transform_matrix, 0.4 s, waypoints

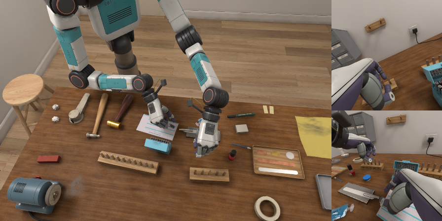R 495 -50 58, 48 47 -74, 70 -71 0, 2, tips 15 33 122, 16 63 122, 6 36 87, -9 31 78, -18 32 71. L 670 -74 103, 1 -37 -93, -75 61 -25, 2, tips 17 -33 104, 18 -63 104, 7 -36 86, -8 -31 78, -18 -32 70. Camera 902 -345 896, -47 31 -83, 60 80 -5
right matrix: 0.530 0.702 0.476 0.495 0.522 -0.712 0.470 -0.050 0.669 -0.001 -0.743 0.058; gripper: 0.002; thumb: 0.015 0.033 0.122; index: 0.016 0.063 0.122; middle: 0.006 0.036 0.087; ring: -0.009 0.031 0.078; little: -0.018 0.032 0.071
left matrix: -0.663 -0.749 0.006 0.670 -0.697 0.614 -0.371 -0.074 0.274 -0.250 -0.929 0.103; gripper: 0.002; thumb: 0.017 -0.033 0.104; index: 0.018 -0.063 0.104; middle: 0.007 -0.036 0.086; ring: -0.008 -0.031 0.078; little: -0.018 -0.032 0.070

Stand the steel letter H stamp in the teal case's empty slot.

right matrix: 0.525 0.708 0.473 0.521 0.527 -0.707 0.473 -0.030 0.669 0.001 -0.744 0.024; thumb: 0.015 0.032 0.122; index: 0.016 0.064 0.122; ring: -0.009 0.031 0.079
left matrix: -0.663 -0.749 0.005 0.670 -0.696 0.615 -0.370 -0.075 0.274 -0.249 -0.929 0.102; gripper: 0.003; thumb: 0.017 -0.032 0.104; little: -0.018 -0.032 0.071
